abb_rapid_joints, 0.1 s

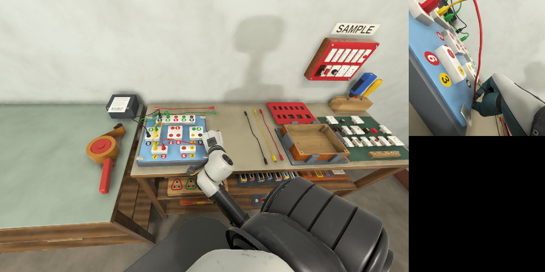R joints -16 9 126 -37 -54 26, 393 -358 27, 30 -48 -82, 87 -21 44, 0, tips 15 39 125, 16 56 126, 7 44 72, -10 40 64, -22 39 58. Torso joints 284. Base. Head -38 46. Camera 93 -53 578, 48 -42 -77, -61 -79 5
MoveAbsJ [-15.6,9.0,125.9,-37.3,-54.1,26.2], vmax, fine, tool0;
g_MoveTo 0.0;
Set_thumb [15.0,39.3,124.5];
Set_index [16.1,56.4,125.6];
Set_middle [6.6,43.6,71.6];
Set_ring [-9.9,40.1,63.5];
Set_little [-21.6,39.2,57.8];
Set_torso [284.1];
Set_base [0.0,0.0,0.0];
Set_head [-37.9,46.2];

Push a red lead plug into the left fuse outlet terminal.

MoveAbsJ [-15.6,8.9,126.0,-37.2,-54.3,26.0], vmax, fine, tool0;
Set_thumb [15.3,46.8,122.2];
Set_index [17.2,50.1,123.9];
Set_middle [6.6,43.6,68.7];
Set_ring [-9.9,40.1,61.7];
Set_little [-20.5,39.2,56.2];
Set_base [0.2,0.0,0.0];
